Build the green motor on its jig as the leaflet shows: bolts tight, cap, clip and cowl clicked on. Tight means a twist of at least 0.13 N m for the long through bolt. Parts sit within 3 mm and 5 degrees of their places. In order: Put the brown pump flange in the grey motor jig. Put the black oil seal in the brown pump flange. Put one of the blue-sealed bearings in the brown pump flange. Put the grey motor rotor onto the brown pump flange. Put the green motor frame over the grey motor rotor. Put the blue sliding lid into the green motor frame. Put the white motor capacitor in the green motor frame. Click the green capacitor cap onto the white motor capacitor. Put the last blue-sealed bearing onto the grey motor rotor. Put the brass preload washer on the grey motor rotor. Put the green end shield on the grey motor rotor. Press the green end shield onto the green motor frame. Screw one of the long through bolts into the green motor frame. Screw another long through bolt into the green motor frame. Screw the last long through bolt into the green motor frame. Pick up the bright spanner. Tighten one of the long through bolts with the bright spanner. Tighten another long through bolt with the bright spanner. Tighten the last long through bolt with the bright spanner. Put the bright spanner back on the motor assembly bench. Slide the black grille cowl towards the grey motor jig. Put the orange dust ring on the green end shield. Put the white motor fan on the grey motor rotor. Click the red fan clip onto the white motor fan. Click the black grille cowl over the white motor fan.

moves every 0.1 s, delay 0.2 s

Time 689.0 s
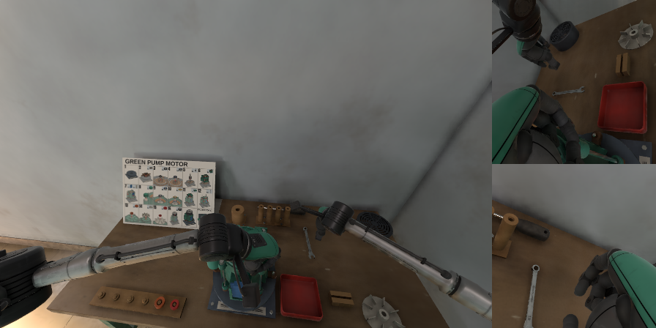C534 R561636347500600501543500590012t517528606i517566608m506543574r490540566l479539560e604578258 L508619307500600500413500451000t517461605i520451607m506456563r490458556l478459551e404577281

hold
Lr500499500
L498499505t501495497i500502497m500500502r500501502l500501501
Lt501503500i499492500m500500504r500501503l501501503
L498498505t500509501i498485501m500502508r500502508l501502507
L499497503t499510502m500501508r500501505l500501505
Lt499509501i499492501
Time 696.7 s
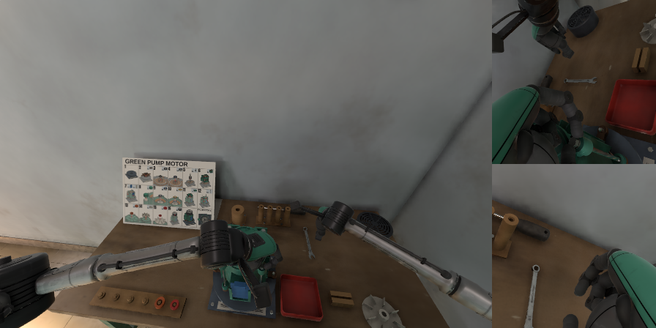C534 R561636347500600500543500590012t517528606i517566608m506543574r490540566l479539560e604578258 L507620309500600500422500437000t509463605i527444608m506455569r490459562l478460556e405580280

Lt509503500i491496500
Lt509502500i491498500
Lt506499500i496502500
Lt502494498i500508498
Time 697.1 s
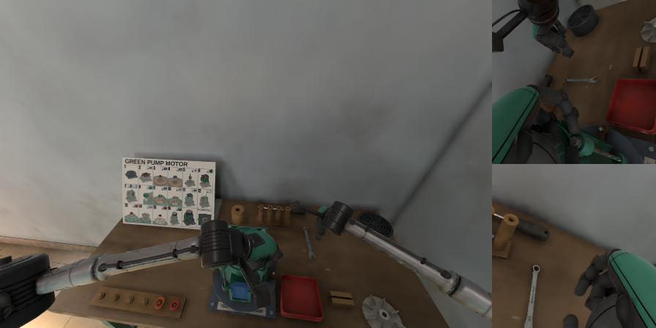C534 R561636347500600500543500590012t517528606i517566608m506543574r490540566l479539560e604578258 L507620309500600500422500437004t515466605i523439608m506455569r490459562l478460556e405580280

Lt500489496i502513495m500500501
Lt498489496i502512495
hold
Lt498489495i502512494
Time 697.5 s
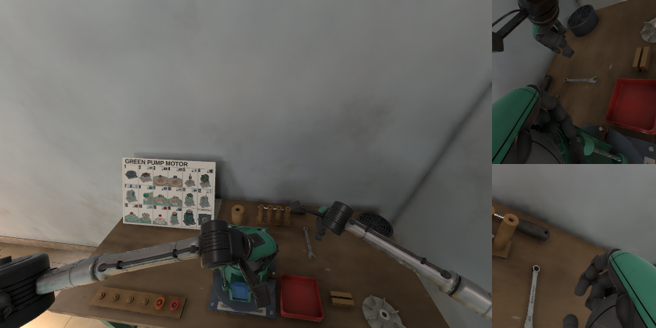C534 R561636347500600500543500590012t517528606i517566608m506543574r490540566l479539560e604578258 L507620309500600500422500437000t520465605i518443608m507456570r490459562l478460556e405580280

hold
Lt498489494
Lt499488494
Lt499488494
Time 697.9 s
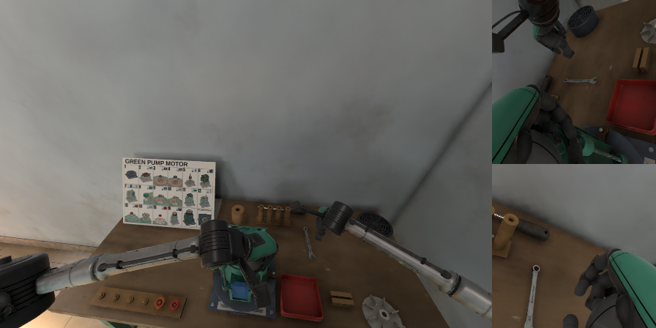C534 R561636347500600500543500590012t517528606i517566608m506543574r490540566l479539560e604578258 L507619309500600500422500437000t517464606i518443609m507455570r490459562l478460556e405580280

Lt499487495
Li503512494
Lt495498500i508504499
Lt493500499i507502498
Lt494502499i504499498
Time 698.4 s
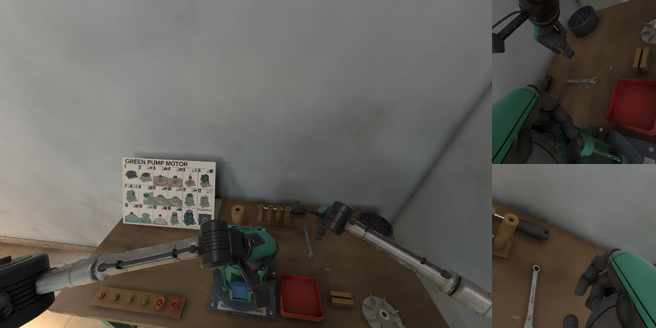C534 R561636347500600500543500590012t517528606i517566608m506543574r490540566l479539560e604578258 L507619309500600501422500437000t515463606i522443610m507455570r490459562l478460556e405580280

L501500500t498503499i501497499
Lt503503500i497495500
Lt508503500i493496500
Lt510502500i491497500
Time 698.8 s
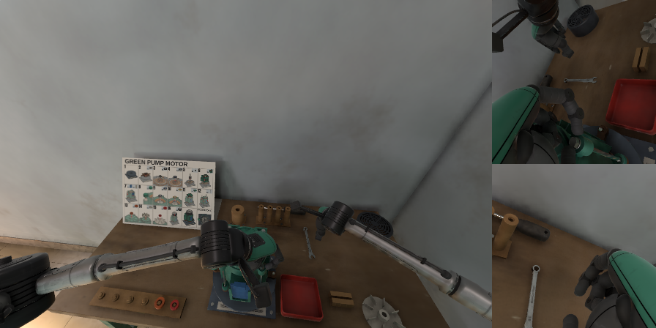C534 R561636347500600500543500590012t517528606i517566608m506543574r490540566l479539560e603578258 L507620309500600500422500437000t509464605i528443608m507455570r490459562l478460556e405580280

Lt507500500i494500500
Lt503496499i498506499
Lt501490497i502512497
Lt500488495i502513495
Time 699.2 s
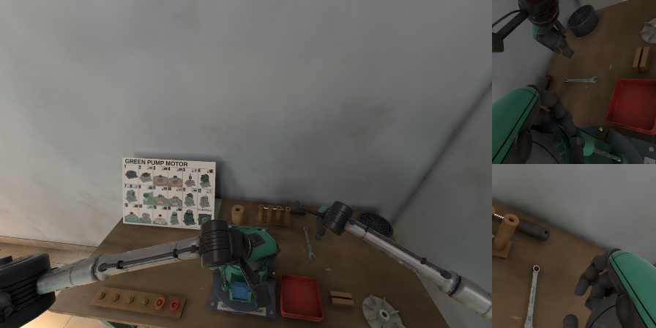C534 R561636347500600500543500590012t517528606i517566608m506543574r490540566l479539560e604578258 L507620309500600500422500437004t519467605i518439608m507455570r490459562l478460556e405580280

Lt498489496i502511495
Lt498489495i502511494
Lt499489494
Lt500489494
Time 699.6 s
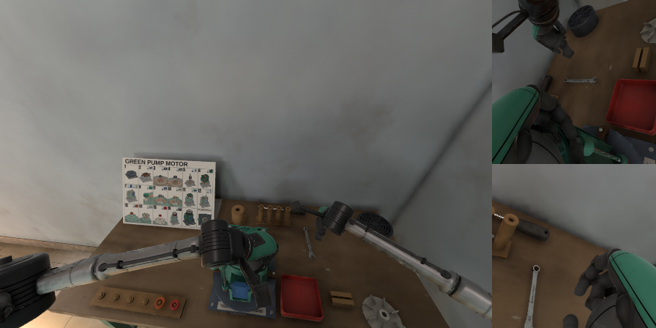C534 R561636347500600500543500590012t517528606i517566608m506543574r490540566l479539560e604578258 L507619309500600500422500437000t518464606i520444609m507455570r490459562l478460556e405580280

Lt500488494i501511494
hold
Lt500487494
Li497511494
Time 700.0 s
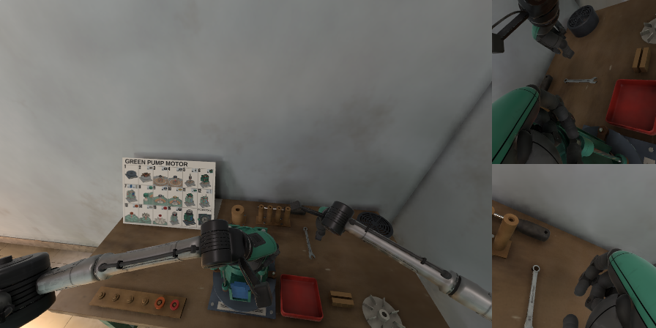C534 R561636347500600500543500590012t517528606i517566608m506543574r490540566l479539560e604578258 L507619309500600500422500437000t516464606i522444609m507455570r490459562l478460556e405580280

hold
Lt495499500i501499500
Lt495502499i502496500
Li502495500
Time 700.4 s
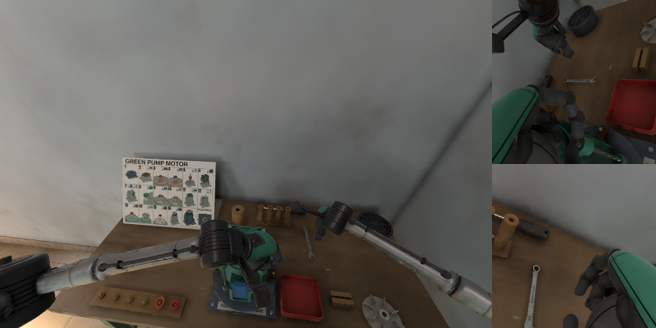C534 R561636347500600500543500590012t517528606i517566608m506543574r490540566l479539560e604578258 L507619309500600500422500437000t513463606i526447608m507455570r490459562l478460556e405580280

Lt501503499i499495500
Lt506503500i494495500
Lt510503500i491496500
Lt509501500i493499500
